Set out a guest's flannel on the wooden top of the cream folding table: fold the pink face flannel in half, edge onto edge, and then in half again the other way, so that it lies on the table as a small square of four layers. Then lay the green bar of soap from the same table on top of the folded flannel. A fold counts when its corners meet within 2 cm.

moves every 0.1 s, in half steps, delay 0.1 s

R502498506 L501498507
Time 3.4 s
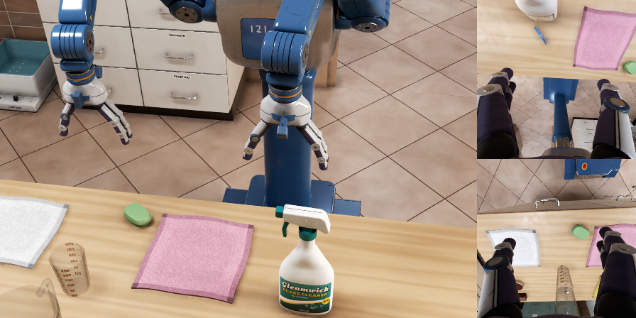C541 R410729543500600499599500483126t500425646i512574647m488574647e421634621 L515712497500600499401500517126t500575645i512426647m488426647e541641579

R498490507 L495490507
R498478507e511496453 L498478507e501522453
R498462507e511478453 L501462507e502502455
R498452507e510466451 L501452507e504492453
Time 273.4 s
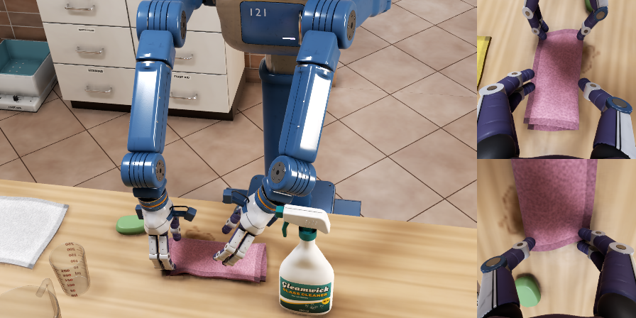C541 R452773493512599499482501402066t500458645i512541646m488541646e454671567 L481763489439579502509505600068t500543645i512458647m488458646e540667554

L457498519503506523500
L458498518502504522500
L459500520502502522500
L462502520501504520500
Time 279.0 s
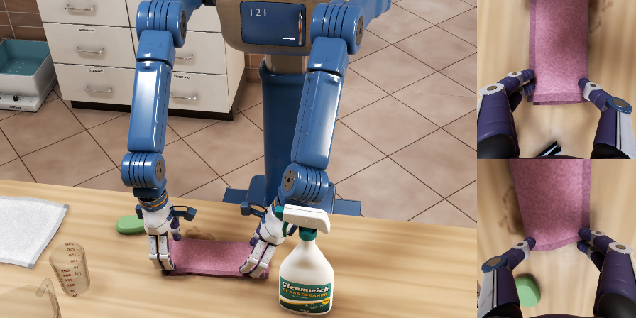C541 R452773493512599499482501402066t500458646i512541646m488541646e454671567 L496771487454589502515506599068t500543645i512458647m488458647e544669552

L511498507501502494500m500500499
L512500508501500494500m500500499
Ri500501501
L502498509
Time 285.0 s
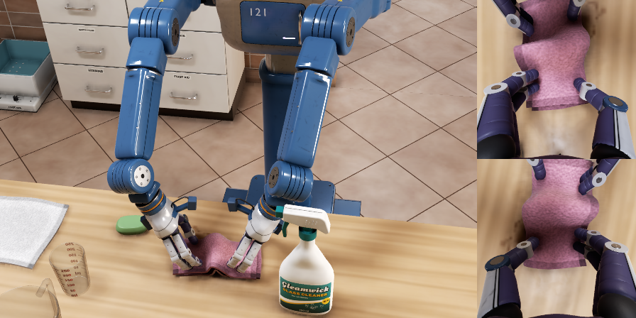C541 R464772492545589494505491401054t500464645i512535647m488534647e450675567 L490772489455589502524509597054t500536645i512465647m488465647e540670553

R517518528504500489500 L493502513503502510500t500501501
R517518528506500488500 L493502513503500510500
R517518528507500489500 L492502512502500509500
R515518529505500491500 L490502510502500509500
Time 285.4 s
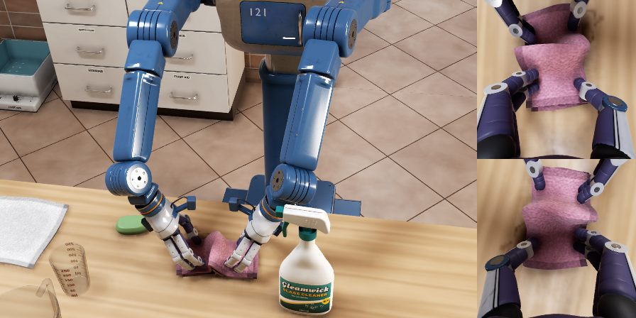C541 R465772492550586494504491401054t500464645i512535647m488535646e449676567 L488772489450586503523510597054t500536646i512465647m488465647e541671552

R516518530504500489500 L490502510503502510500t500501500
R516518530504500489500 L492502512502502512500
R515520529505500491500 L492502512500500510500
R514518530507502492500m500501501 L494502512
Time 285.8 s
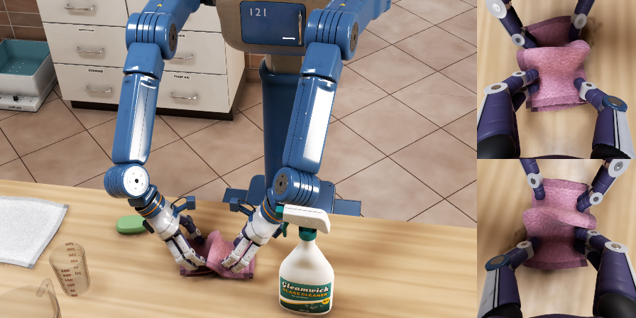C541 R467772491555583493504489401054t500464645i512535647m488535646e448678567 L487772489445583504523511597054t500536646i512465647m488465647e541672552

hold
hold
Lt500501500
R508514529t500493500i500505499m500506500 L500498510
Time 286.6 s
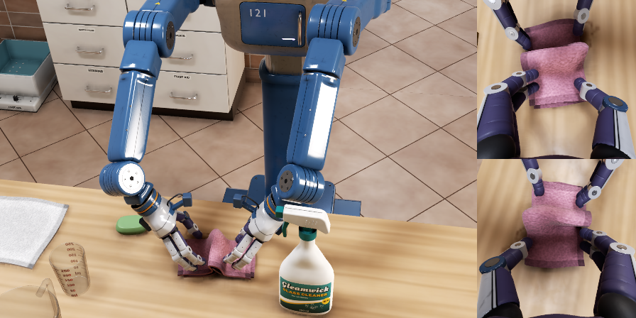C541 R465768491556583494505489401078t500451646i512544646m488548647e447676567 L489768489444583504523511597055t500537646i512465647m488464647e542669552

R507484535500476513500t500503500m500497499 L536466507502496486500
R510490535500472516500 L547470501501494479500
R510494533499470518500m500497500 L550472499502492473500
R513496533499468518500 L548474500502490473500
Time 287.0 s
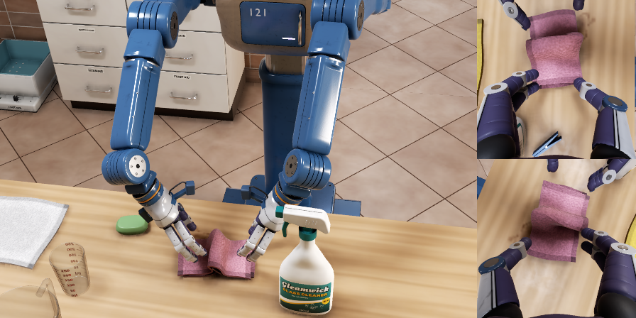C541 R465762491547588498523486404077t500452645i512546647m488547646e449671568 L497762488453588503520508598054t500536646i512465647m488464647e544661554

R513496533499468518500 L547476501503492475500
R515498534501468517500 L542478502503492478500
R515502534501466517500 L542480502503492478500
R516506536500466516500 L541480503501492479500
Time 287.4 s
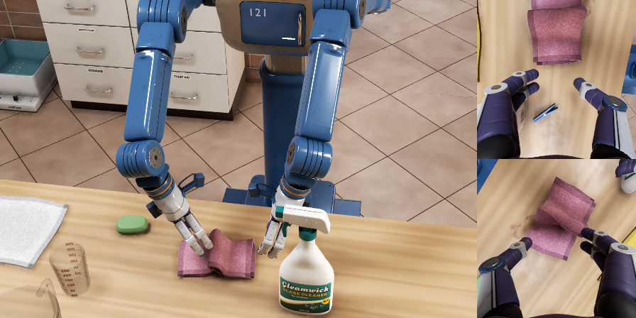C541 R466758491534594502546486412077t500452645i512546647m488546646e455668568 L507758487469595502514503599054t500536646i512465647m488464647e545656556

R515508539500466516500 L540482509501494482500
R517508538501464514500 L538482513500496484500
R516508536502464512500 L535482518500498487500
R517510535502462512500 L535484521500500490500
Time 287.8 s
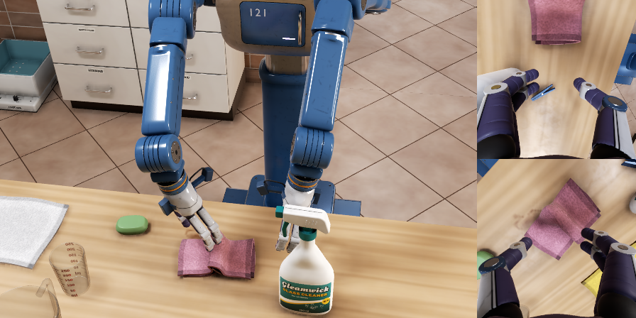C541 R469757491522597505568488427077t500452645i512546647m488546646e460666568 L515755487481598501510501599054t500536646i512465647m488464647e546652557

R517512538500464510500 L533484525499500493500
R520514538502462509500 L531484526501500494500
R519514536502462509500 L531484526501500494500
R519514534502462509500 L531486526501500494500
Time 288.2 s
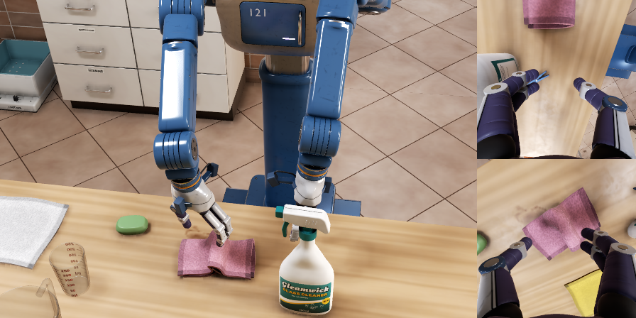C541 R472756493513599506585492448077t500452645i512546647m488546646e465665568 L522752491486599501510500600054t500536646i512465647m488464647e547646560

R519514534501464507500 L531486526499500496500
R519512534501462507500 L530486528499502496500
R516510530501464507500 L528486526499502496500
R517510528501466507500 L527486524501500494500
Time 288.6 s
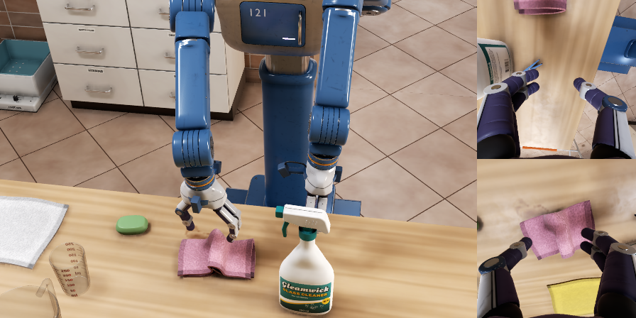C541 R475757494505600506596497472077t500452645i512546647m488546646e470664569 L529749496490599500510501599054t500536646i512465647m488464647e549641563

R514510524502472506500 L523490520499500496500
R510508523502480503500 L517492515
R505506522503490500500
L501496507502500499500
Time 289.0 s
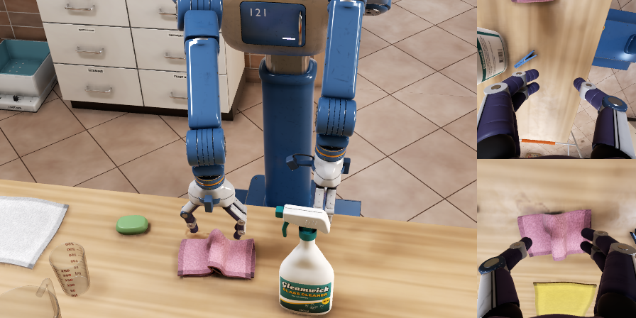C541 R477758494501600505599500490077t500452645i512546647m488546646e474664570 L533748499492600500510501599054t500536646i512465647m488464647e551637565

hold
hold
R499524521505498506500
R499544521506496513500
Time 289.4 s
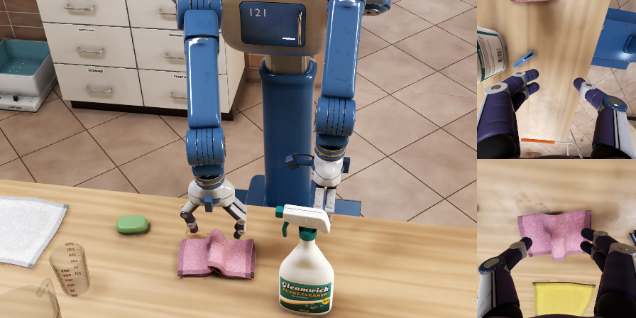C541 R477758494501600505600500490077t500452645i512546647m488546646e474663570 L533748499493600501510500599054t500536646i512465647m488464647e551637566

R497558522507496515500
R497556522506496511500 L500498503
R498552527505498506500
R498544530
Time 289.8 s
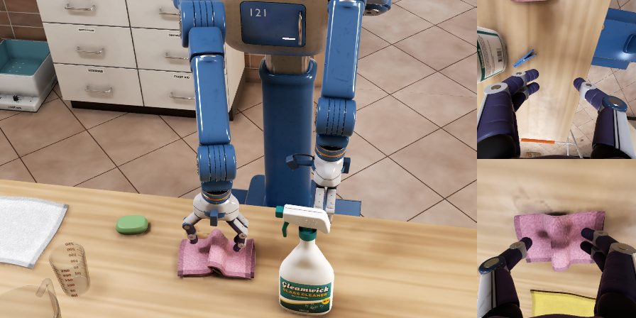C541 R476767494492599507599509493077t500452645i512546647m488546646e475672568 L533748499493600501510500599054t500536646i512465647m488464647e551637566

R499528531
hold
hold
R499512534
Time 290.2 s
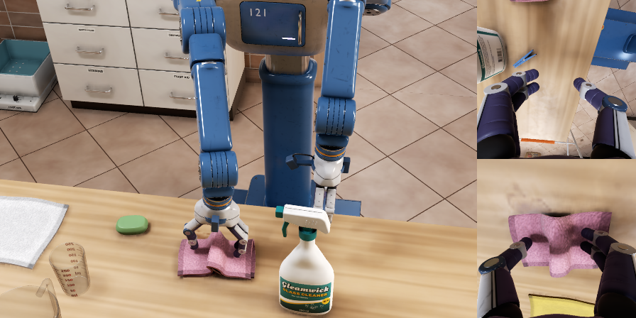C541 R476770493491599506599509492077t500452645i512546647m488546646e475675567 L533748499493600500510500599054t500536646i512465647m488464647e551637566

Rm500500501
hold
Rt500504500i500495500m500495500
hold
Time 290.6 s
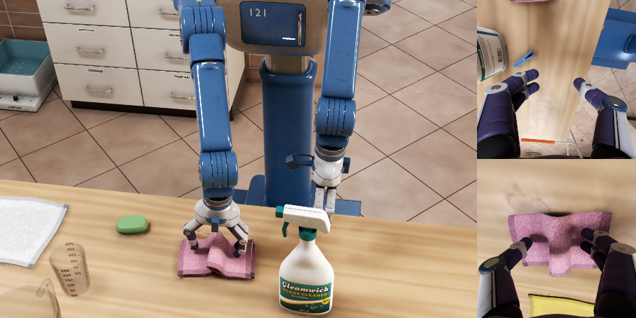C541 R477770493491599506599509492076t500452645i512546647m488546647e475675567 L533748499493600501510500599054t500536646i512465647m488464647e551637566

Rt500504500i500495500
Rt500505500i500495500m500495500
Rt500505500i500495500m500495500
Rt500505500i500495500m500495500
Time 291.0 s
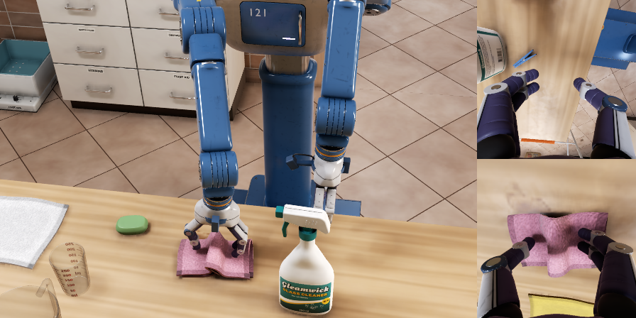C541 R477770493491599506599509492066t500458645i512540647m488541646e475675567 L533748499493600501510500599054t500536646i512465647m488464647e551637566

Rt500505500i500495500m500495500
Rt500505500i500495500m500495500
Rt500505500i500495500m500495500
Rt500505500i500495500m500495500
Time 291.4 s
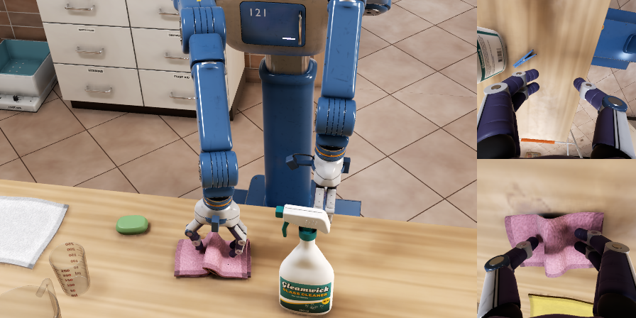C541 R477770493491599506599509492055t500463645i512535647m488536646e475675567 L533748499493600501510500599054t500536646i512465647m488464647e551637566

Rt500505500i500495500m500495500
Rt500505500i500495500m500495500
Rt500505500i500495500m500495500
Rt500505500i500495500m500495500
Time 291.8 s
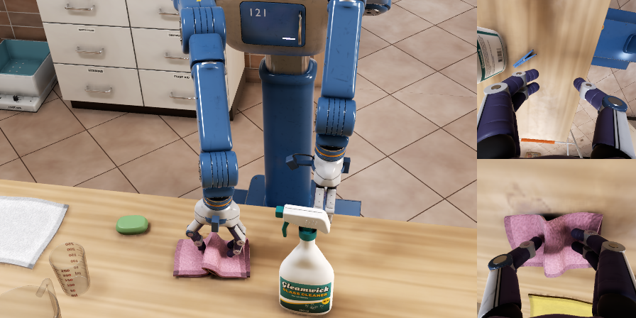C541 R477770493491599506599509492044t500469646i512530647m488531647e475675567 L533748499493600501510500599054t500536646i512465647m488464647e551637566

Rt500505500i500495500m500495500
Rt500505500i500495500m500495500
Rt500505500i500495500m500495500
Rt500505500i500495500m500495500
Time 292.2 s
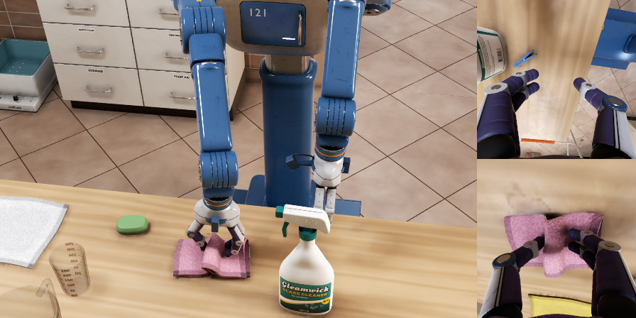C541 R477770493491599506599509492033t500475646i512524647m488526647e475675567 L533748499493600501510500599054t500536646i512465647m488464647e551637566

Rt500505500i500495500m500495500
Rt500505500i500495500m500495500
Rt500505500i500495500m500495500
Rt500505500i500494500m500495500
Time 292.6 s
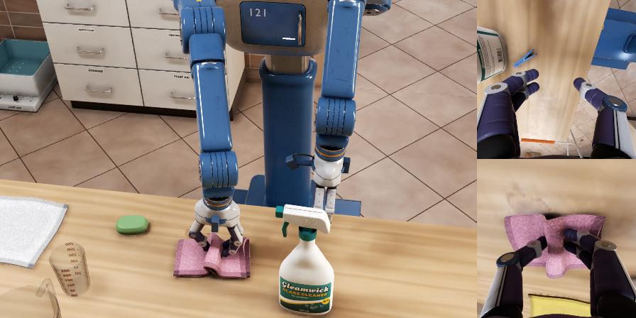C541 R477770493491599506599509492023t500480646i512520647m488520647e475675567 L533748499493600501510500599054t500536646i512465647m488464647e551637566

Rt500506500i500494500m500495500
Rt500506500i500493500m500495500
Rt500507499i500493499m500494500
Rt500502499i500492499m500494500
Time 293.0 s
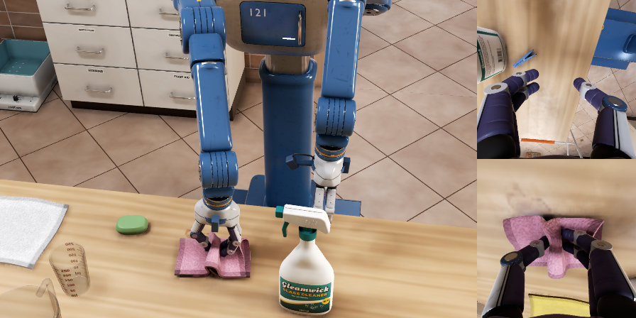C541 R476770493491599506599509492016t500483647i512516648m488517647e475675567 L533748499493600501510500599054t500536646i512465647m488464647e551637566

Ri500491499m500493499
Rm500492499
Ri500491499m500491499
Ri500490498
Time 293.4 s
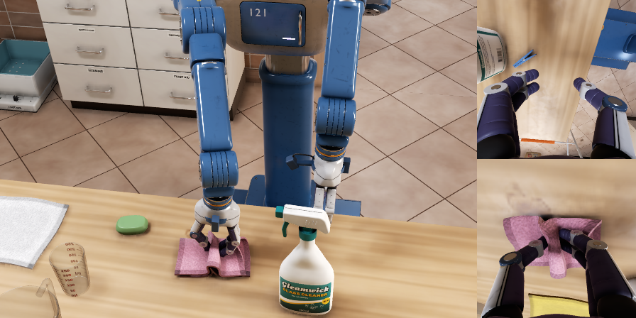C541 R477770493491599506599509492015t500481647i512512649m488514648e475675567 L533748499493600501510500599054t500536646i512465647m488464647e551637566

Ri500490498m500496498
Ri500494497m500494497
Rt500509497i500492496m500492497
Rt500510497i500491496m500491497
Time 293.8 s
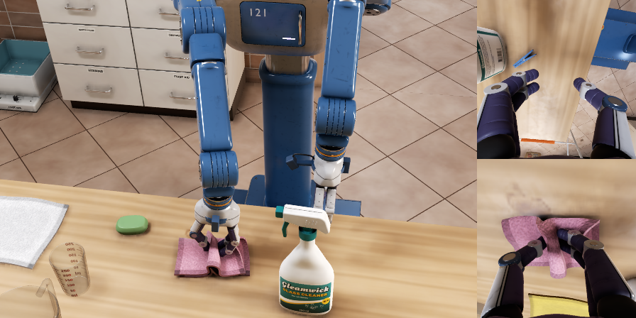C541 R477770493491599506599509492014t500480647i512509649m488513648e475675567 L533748499493600501510500599054t500536646i512465647m488464647e551637566

hold
Rt500510497
hold
hold
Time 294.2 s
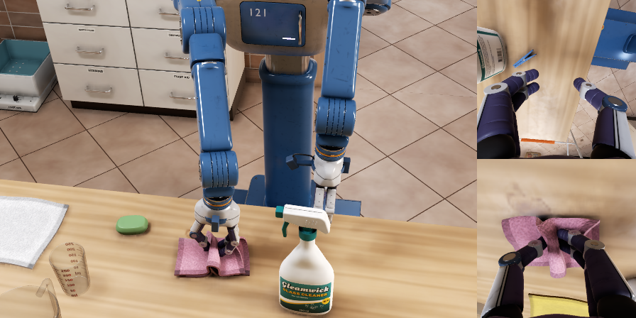C541 R477770493491599506599509492013t500480647i512509649m488512648e475675567 L533748499493600501510500599054t500536646i512465647m488464647e551637566

Rt500506497i500496497m500495498
Rt500492500i500513500m500512501
Rt500476500i500532499m500527500
Rt500472499i500537498m500532499
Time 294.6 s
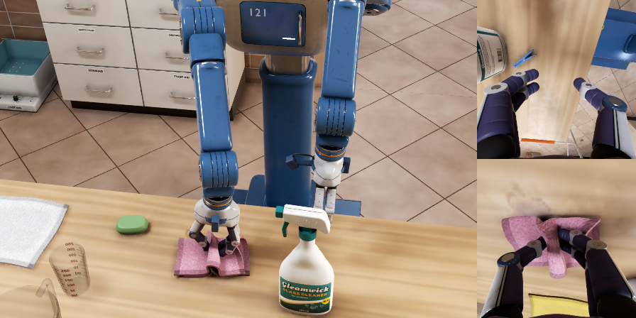C541 R477770493491599506599509492021t500477646i512514648m488516648e475675567 L533748499493600501510500599054t500536646i512465647m488464647e551637566

Rt500477499m500529498
Ri500516498m500523497
Rm500516497
Rm500511498
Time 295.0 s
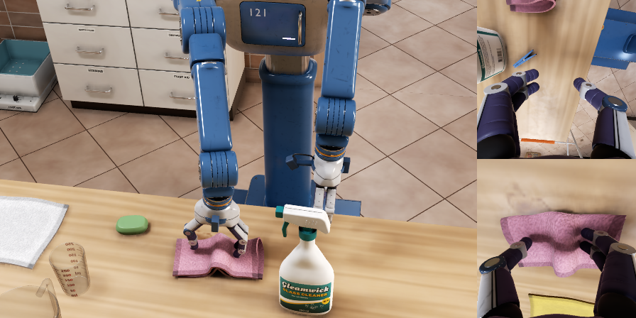C541 R477770493491599506599509492079t500452646i512546646m488548646e475675567 L533748499493600501510500599054t500536646i512465647m488464647e551637566

hold
hold
Rm500501500
Rm500498500
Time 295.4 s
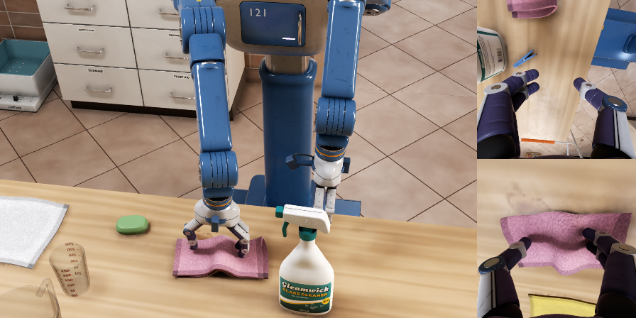C541 R477770493491599506599509492084t500451646i512548646m488555645e475675567 L533748499493600501510500599054t500536646i512465647m488464647e551637566

Rm500497501
R499506534m500495501
R499498534m500494501
R498486532m500495501
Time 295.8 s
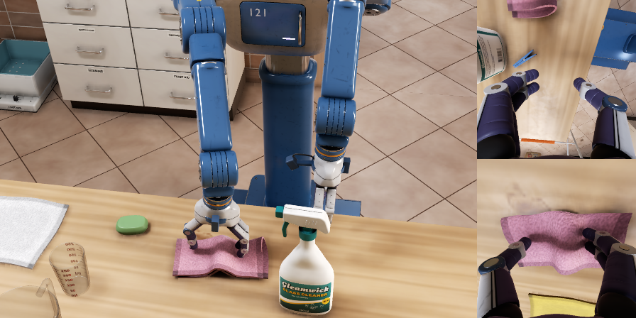C541 R477770493491599506599509492082t500451646i512548646m488552646e475675567 L533748499493600501510500599054t500536646i512465647m488464647e551637566

R499484534
R497494535
hold
hold
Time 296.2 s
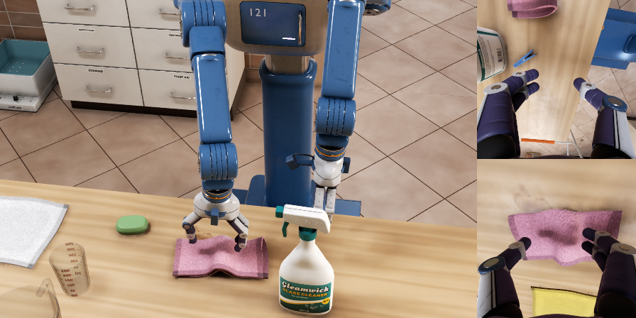C541 R477765493491599505599509492081t500451646i512548646m488549646e475672568 L533748499493600501510500599054t500536646i512465647m488464647e551637566

hold
R498498532507504499500t500507500i500491500m500491500 L491502502
R496484531506508498500t500511500i500487500m500488500 L483504501
R492484532506516495500m500488500 L477506500500500503500
